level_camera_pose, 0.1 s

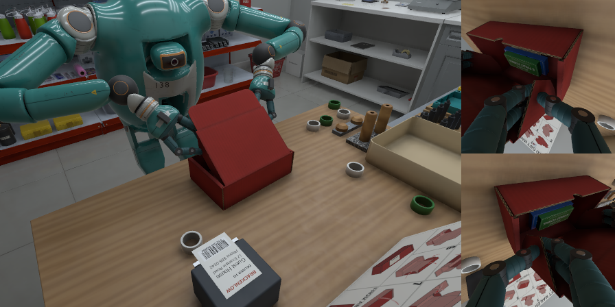R -89 417 616, 76 63 -18, 56 -49 67, 0, tips 0 -6 144, 12 9 148, -12 9 146. L 86 417 741, -6 63 -78, 79 51 35, 0, tips 0 6 144, 12 -9 148, -12 -8 146. Base. Camera 1335, -1 58 82, 100 2 0
R478604404576563482556451567000t500500500i500500500m500500500 L521604435494563422579551535000t500500500i500500500m500500500 B500500500

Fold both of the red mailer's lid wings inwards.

R477607405578559480553453571000t500514494i500482490m500485493 L521607436496559420582548531000t500488495i500516492m500512495
